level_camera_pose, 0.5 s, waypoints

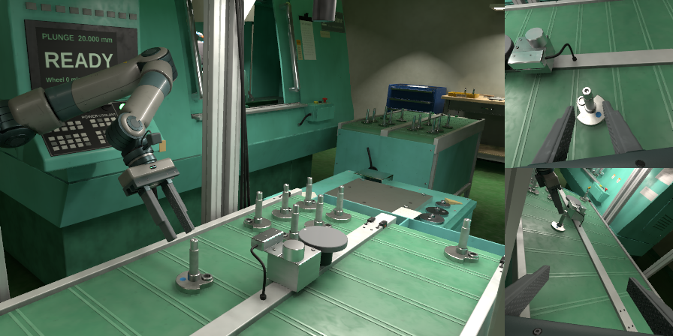R -534 269 544, 89 43 14, 32 -39 -86, 128. L -144 391 831, 53 77 -35, -55 0 -84, 46. Camera 508, 1 28 96, 100 -4 0
R366567386589543514532461414128 L464598458553577465445500416046

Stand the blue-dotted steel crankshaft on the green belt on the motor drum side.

L466600457553577465445500416077
